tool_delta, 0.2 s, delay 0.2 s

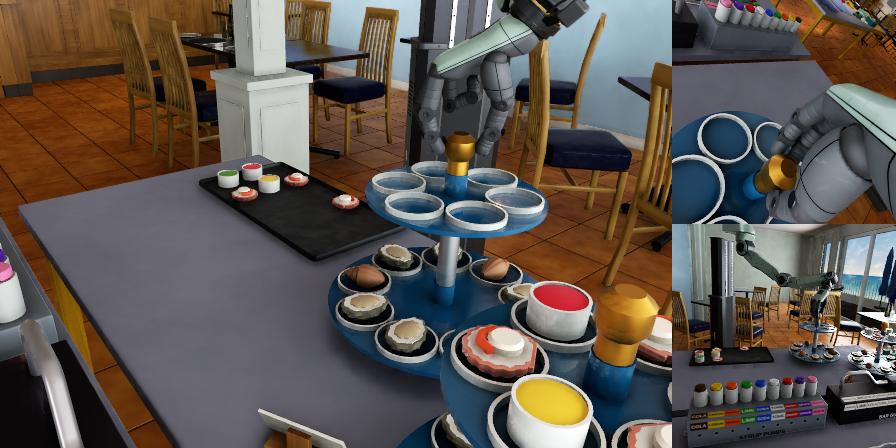R 166 222 731, 0 100 0, -93 0 36, 35, tips 13 27 147, 31 81 150, 8 82 149, -13 52 68. Base. Camera 517, 1 43 90, 100 -1 0

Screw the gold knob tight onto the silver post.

R500500500500500500509t506496501i500506500m500505500r500496509
